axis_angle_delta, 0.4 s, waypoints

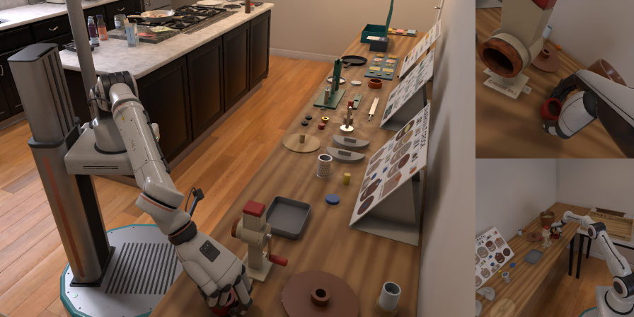R 509 -693 26, 0 0 -100, 87 -49 0, 57, tips 21 27 177, 34 106 178, 8 105 178, -14 61 79, -31 59 72. Base. Camera 564 -1288 789, -2 85 -53, 100 3 0

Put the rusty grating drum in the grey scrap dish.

position: -0.6 -0.1 3.3; rotation: -0.76 -0.28 0.59 10.2; gripper: 7.6; thumb: 0.0 -0.9 0.0; index: 0.0 0.9 0.0; middle: 0.0 1.1 0.0; ring: 0.0 -0.2 1.1; little: 0.1 -0.3 0.9
